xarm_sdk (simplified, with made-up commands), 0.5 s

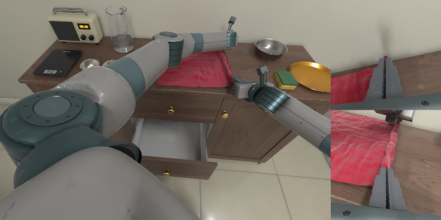R 719 286 840, 52 73 -43, 81 -58 -1, 2. L 956 545 841, 70 55 -45, 61 -79 0, 2. Camera 107 60 1340, 41 47 -78, 75 -66 0
right.set_servo_cartesian([719.1, 286.0, 840.4, -179.1, -64.3, 53.4])
right.set_gripper_position(13)
left.set_servo_cartesian([955.5, 544.9, 840.7, -179.5, -62.9, 37.4])
left.set_gripper_position(13)

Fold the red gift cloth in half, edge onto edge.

right.set_servo_cartesian([717.5, 285.5, 855.8, -179.1, -64.3, 53.4])
right.set_gripper_position(19)
left.set_servo_cartesian([953.6, 545.5, 856.0, -179.4, -62.9, 37.3])
left.set_gripper_position(24)
